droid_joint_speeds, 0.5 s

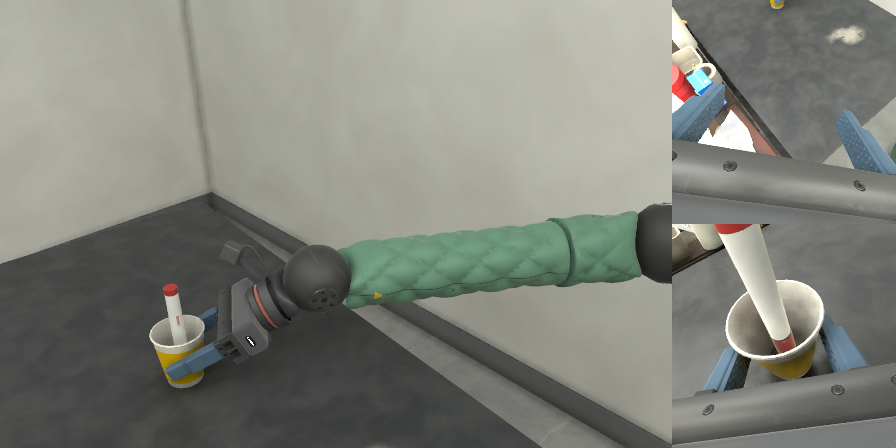R joints 41 57 -40 88 -125 30 12, 972 -516 785, 88 20 -42, 23 -97 0, 63. L joints 59 18 -28 84 85 -90 124, 912 32 1004, 6 -81 -58, -97 9 -23, 110. Torso joints 528. Camera 679 179 1326, 10 -89 -45, -100 -8 -5

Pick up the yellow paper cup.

[0.01, -0.02, 0.00, -0.03, 0.01, -0.01, -0.02, 0.43, 0.00, 0.00, 0.00, 0.00, 0.00, 0.00, 0.00, 0.00, 0.000]
